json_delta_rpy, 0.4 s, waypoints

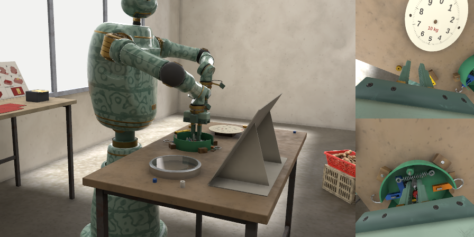R 380 -87 30, 0 -1 -100, 99 -16 0, 14. L 367 174 106, 0 1 -100, 6 -100 -1, 22. Base. Camera 707 -1672 458, -25 95 -21, 97 26 2

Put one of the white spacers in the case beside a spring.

{"right": {"position": {"x": -0.9, "y": -0.6, "z": -0.4}, "rotation": {"roll": 0.2, "pitch": 0.4, "yaw": -0.1}, "grip": 0.26}, "left": {"position": {"x": 0.2, "y": -0.1, "z": 0.2}, "rotation": {"roll": -0.4, "pitch": 0.1, "yaw": -0.4}}, "base": {"forward": 0.0, "left": -0.1, "turn_left": 0.0}}
